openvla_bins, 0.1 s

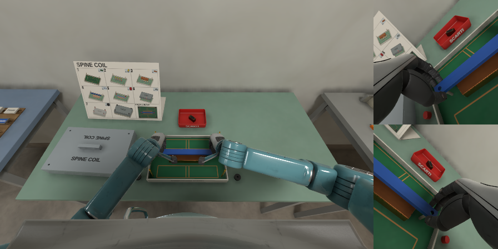R 115 115 648, 0 60 80, 0 -80 60, 20, tips 15 29 124, 24 65 125, 7 65 125. L -108 113 649, 0 60 80, 0 80 -60, 20, tips 15 -28 124, 24 -63 125, 6 -63 125. Base. Head 0 53. Camera 668, 0 -60 -80

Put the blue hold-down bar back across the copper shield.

128 129 129 128 128 128 15 128 128 128 128 128 128 128 128 128 128 129 129 128 128 128 14 128 128 128 128 128 128 128 128 128 128 128 128 128 128
